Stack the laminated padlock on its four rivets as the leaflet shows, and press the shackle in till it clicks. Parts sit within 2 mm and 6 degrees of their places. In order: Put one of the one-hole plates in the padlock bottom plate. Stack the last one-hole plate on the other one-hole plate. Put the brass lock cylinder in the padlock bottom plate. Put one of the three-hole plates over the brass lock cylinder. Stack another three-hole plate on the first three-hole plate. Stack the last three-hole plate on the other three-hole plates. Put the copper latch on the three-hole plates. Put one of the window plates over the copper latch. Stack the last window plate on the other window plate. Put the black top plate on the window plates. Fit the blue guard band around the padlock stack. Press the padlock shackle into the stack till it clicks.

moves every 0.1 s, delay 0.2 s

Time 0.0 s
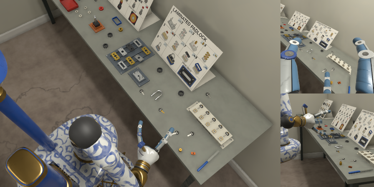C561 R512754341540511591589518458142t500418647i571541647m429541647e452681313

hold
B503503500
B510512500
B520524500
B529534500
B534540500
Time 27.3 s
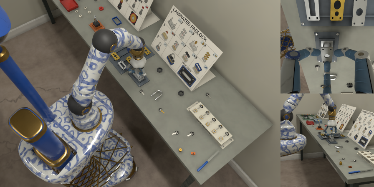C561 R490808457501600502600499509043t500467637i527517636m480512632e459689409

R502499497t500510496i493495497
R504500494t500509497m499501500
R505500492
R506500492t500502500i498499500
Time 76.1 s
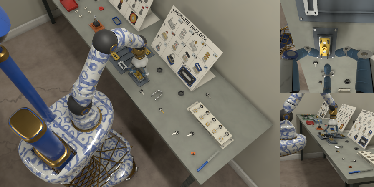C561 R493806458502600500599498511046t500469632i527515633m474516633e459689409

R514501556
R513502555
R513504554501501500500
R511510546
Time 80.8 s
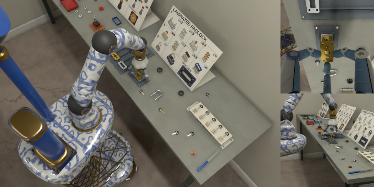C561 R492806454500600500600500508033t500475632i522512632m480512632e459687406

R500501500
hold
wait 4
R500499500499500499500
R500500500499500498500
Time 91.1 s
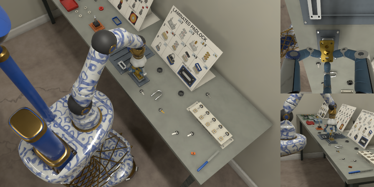C561 R491806455500600501600500508032t500475633i521512632m481511632e458688407

R501505499
hold
R500501500
R499500500
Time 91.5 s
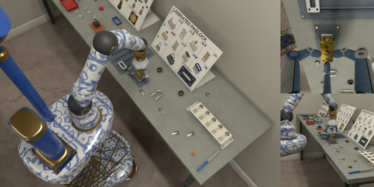C561 R492807453500600500600500508033t500475633i521512632m480511632e460688406

hold
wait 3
R500500500499500499500
R500500500498500498500
R500501500497500497500
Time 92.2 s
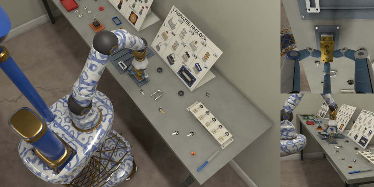C561 R492807453500600500600500508033t500475633i521512632m480511632e460688406

R499504500496501496500
R499507500497501497500
R499508500
R500507499
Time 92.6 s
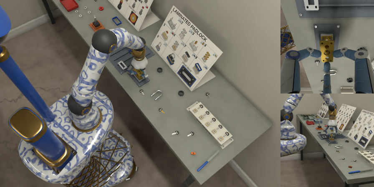C561 R492808453504600496600496508033t500475633i521512632m480511632e458688409

R500505500
hold
R500501500
hold
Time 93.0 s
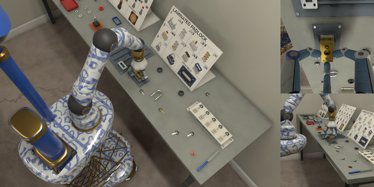C561 R492811453505600495600496507033t500475633i521512632m480511632e459690411

hold
hold
R500502500
R499505500
R499508500
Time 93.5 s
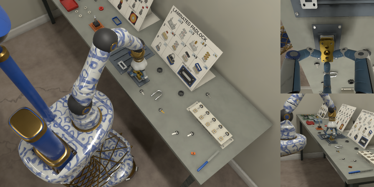C561 R492812453505600495600495507033t500475633i521512632m480511632e459690411

R499508500
R499505500
hold
hold
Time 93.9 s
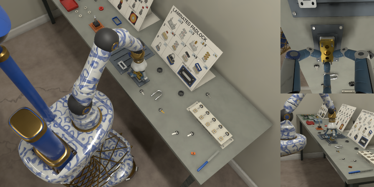C561 R492815453505600495600495507033t500475633i522512632m480511632e460691413

R499501500499500500500t500501499i498498499
Rt500500501i499500500
Rt500499500i501500500m499500500
Rt500498500i502501500m498501500
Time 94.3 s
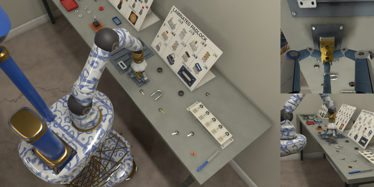C561 R492815453505600495600495507033t500475632i522512632m480511632e460691413

Rt500497500i503501500m497501500
Rt500496500i504501500m497502500
Rt500496500i505502501m497502500
Rt500498500
Ri502501501m498502500
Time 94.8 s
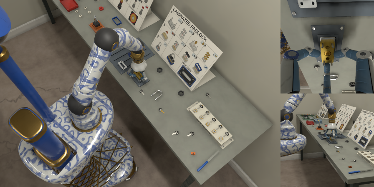C561 R492815453505600495600495507039t500471632i523514631m477513632e460691413

Rm498501500
hold
Ri499500500
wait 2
R500495500
R500489500
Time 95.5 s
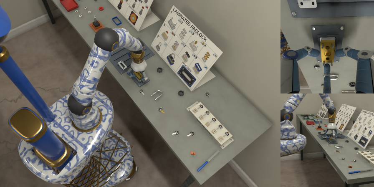C561 R492815453505600494600495507044t500470632i526515632m474514632e460692413

R501481499
R503477497500501499500t500504500i498499500m502499500
R510482489501504497500t500506500i493496500m504498500
R518490479502507495500i492495500m504498500
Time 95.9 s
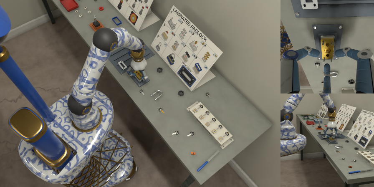C561 R492811453505600494600495507044t500470632i526515632m474514632e458689411

R527495468503510493500t500504500i496498500m504498500
R533496460503513491500i497498500m504498500
R535496456504515490500t500502500m504498500
R535496455505515491500t500503500
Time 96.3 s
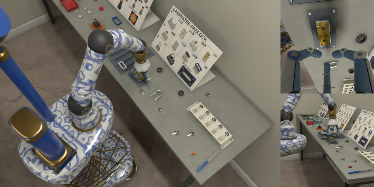C561 R499805445512599497599488497032t500476632i519511632m478512632e455685405

R535496454505514492500t500499500i499499499m501499499
R534497454505514493500t500501499i496498498m503498498
R533498454505514494500t500499500i499500500m501500500
R532498454505515495500t500502499i498499499m503499499
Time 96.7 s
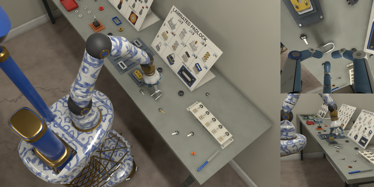C561 R515804426524597500594477475026t500479632i518510632m482510632e455683398

R531499453505515497500t500502499i498499499m502499499
R531499452505514499500t500500501i500500501m500500501e518504474
R530500451505514501500t500502500i498499500m502499500
R529501451505514502500t500501502i502501502m498501502
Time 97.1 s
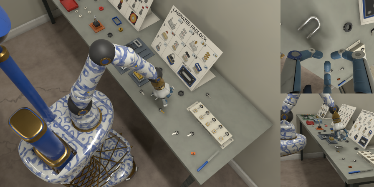C561 R530803406530595502584474453022t500479631i515509631m484509631e459683390

R527501451504514503500t500501501
R526502450503514504500m498501501
R526502448503514506500
R526503447503514507500i501500500
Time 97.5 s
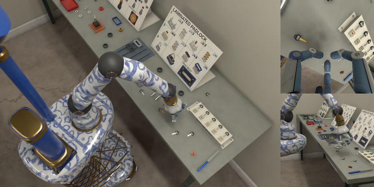C561 R543803384527596503573481435022t500480633i516509632m483510632e468687378

R525503447502515508500
R523504448501515509500
R522508448500514510500e529533479
R521512449500514510500
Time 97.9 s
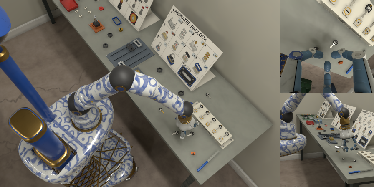C561 R554804362517599502559492420024t500480633i517510633m483510633e479695369

R517519458499512508500
R513524470499508505500
R507519485499504502500
R503512494499502500500
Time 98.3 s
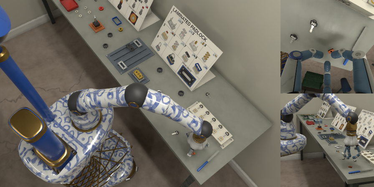C561 R562809341502600501543500410024t500480633i517510633m483510633e491711360

hold
hold
R500500500
hold
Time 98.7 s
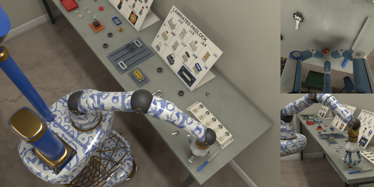C561 R564815337500600500539500408024t500480633i517510633m483510633e495718358

hold
R499503502
R499507503
R499511503
R499513501
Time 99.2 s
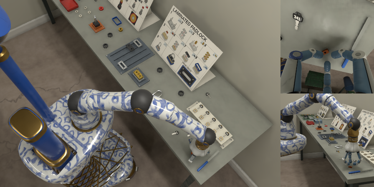C561 R564816337500600500539500408024t500480633i517510633m483510633e495718359

R500510501
R500505500
R500502500
hold
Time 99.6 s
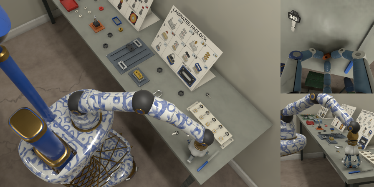C561 R564821337500600500539500408024t500480633i517510633m483510633e496720359

hold
Rt500505500i495498500m504497500
hold
Rt500505500i495497500m504497500
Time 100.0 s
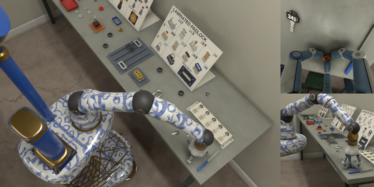C561 R564821337500600500539500408023t500481633i517510633m483510633e496720359

Rt500504500i496497500m505498500
Rt500504500i496497500m505498500
Rt500501498i498499498m502499498
Ri497498497m502497497
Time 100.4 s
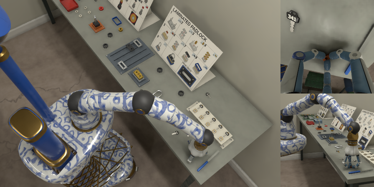C561 R564821338500600500539500408013t500486633i512507633m487508634e496720359

hold
Ri499499499
Rt500502499m502498498
hold
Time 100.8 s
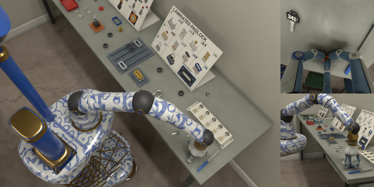C561 R564821337500600500539500408012t500485632i511506632m487507633e496720359

hold
R500495500
R499488502500499500500
R494476509500495499500
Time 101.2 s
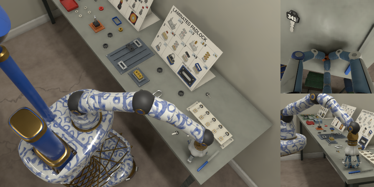C561 R564821337500600500539500408012t500485632i511506632m487507633e496720359

R488466519500490496500
R481464532501483493500
R474468543501476491500
R470479547500473491500
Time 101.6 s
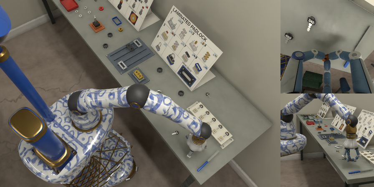C561 R560810343505600500548498412012t500485633i511506632m487507633e491711361

R469489549499473491500
R470495549498473492500
R469496549496473492500
R469497550496473493500e473482512
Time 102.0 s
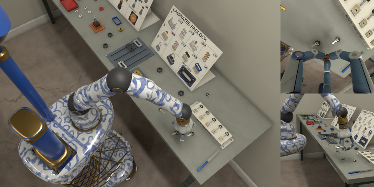C561 R548802364519598503577487438012t500485633i511506632m487507633e475692367

R470497549495474494500e476485512
R471498549494474496500
R470499550494474497500
R470499549493474499500
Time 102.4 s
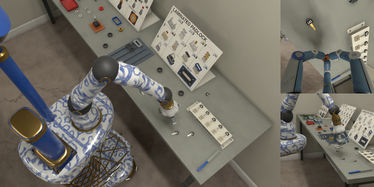C561 R535801385528596504593474474012t500485633i511506632m487507633e463684373

R470499548493474500500m502497498
R471500549493474501500
R471502549493474503500i500500501
R471502549492473504500
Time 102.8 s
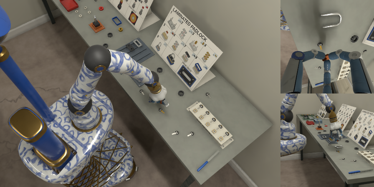C561 R521801406529596505595471514012t500485633i511506632m487507633e455680382

R472502549493473505500
R472502549494473507500
R471503549494473508500
R471504549495473509500
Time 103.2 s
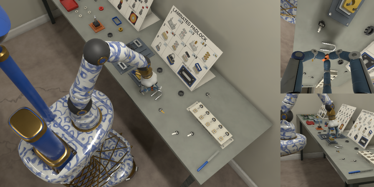C561 R508802427521598504582480553013t500485633i512506633m487507633e454681389

R472504549496474510500e521514515
R475504544497476510500
R479503537498480509500
R486503524499487506500
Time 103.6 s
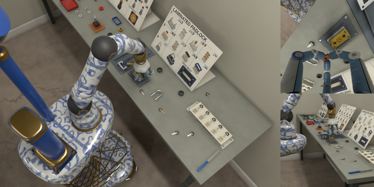C561 R495804448507600501556495582013t500485633i511506633m487507632e460685397

R494502511500494503500
R498503504501498501500
R500505501i499500498
R500504500
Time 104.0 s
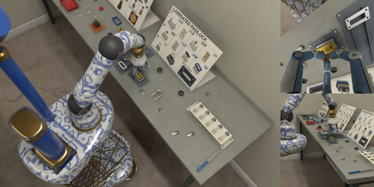C561 R490805457500600500542500591013t500485633i511506633m487507632e465689401

hold
R500500499
Ri501500500
Ri499499499m502498498
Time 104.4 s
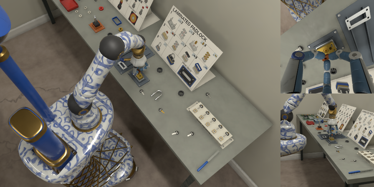C561 R490806457500600500542500591012t500485633i511507631m487507632e466690402

hold
hold
R499502500500499500500
R499505500
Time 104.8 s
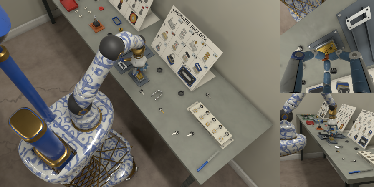C561 R490806457500600500542500591012t500485633i511506631m487507632e466690402

R499509500
R499512500
R499512500
R499509500
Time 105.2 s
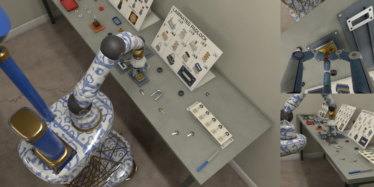C561 R489809457500600500541500591012t500485633i510506631m487507632e467691403

R500506500
R500505500
R500504500
hold
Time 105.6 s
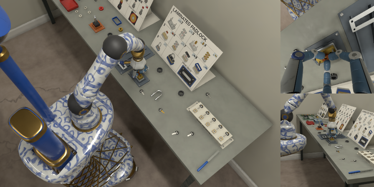C561 R489813457500600500541500591012t500485633i510506631m487507632e469693405

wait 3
Rt500501499m501499499
Rt500499500m501500500
Ri501501500m499501500
Rt500498500i502501500m498501500
Rt500498500i503501500m497501500
Rt500498500i502501500m498501500
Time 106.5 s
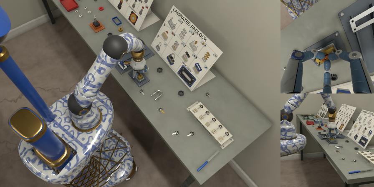C561 R489814457500600500541500591012t500484632i510506630m487507632e469693405

Ri502502501
R500500500500499500500
Ri502501501
hold
hold
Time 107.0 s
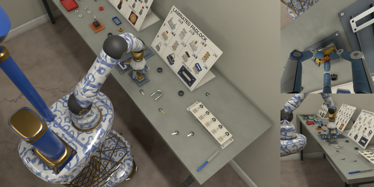C561 R489814457500600500541500591018t500482632i513508631m484509632e469693405

R500495500i501501501
R500489500
R499483500500501500500
R497481502500504500500t500497500i503502501m497502501
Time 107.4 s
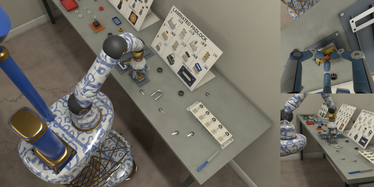C561 R489812457500600500540500591019t500482632i515508632m484509632e469693405

R492487506500511500500t500492500i508504501m493505501
R487495510500518500500t500487501i511506500m489507500
R481499514499525500500t500490501i509505500
R477500516499530500500t500495500m495503500
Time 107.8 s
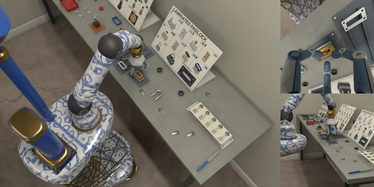C561 R487806459500600501551499586030t500476633i519511633m480512633e465689403

R475500518500532500500
R476500518500531499500
R476500517499531499500e488501514
R476503517499531500500
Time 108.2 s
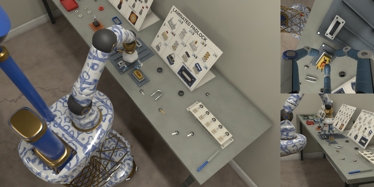C561 R477806466500600500583500556046t500469633i526515633m474516633e459689409

R480510514500527500500
R484516511500521500500
R491516506500512500500
R496511502501505500500
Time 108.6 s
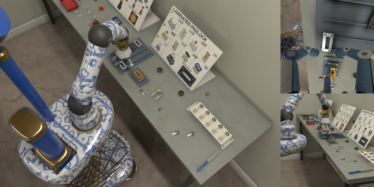C561 R467809472500600499599500517046t500469633i527515633m474516633e454690416

R499506500
hold
hold
hold
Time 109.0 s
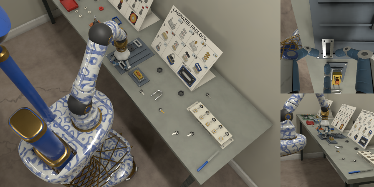C561 R466814474499600500600501509046t500469633i527515633m474516633e453692420

hold
R501503499
R502507499
R503512499500500499500
R502514500
R500511499
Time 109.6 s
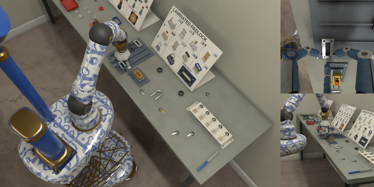C561 R466815473499600500600501509046t500469633i527515633m474516633e454693421

R500505500
hold
R500500500
Rt500501500i498499500m502498500
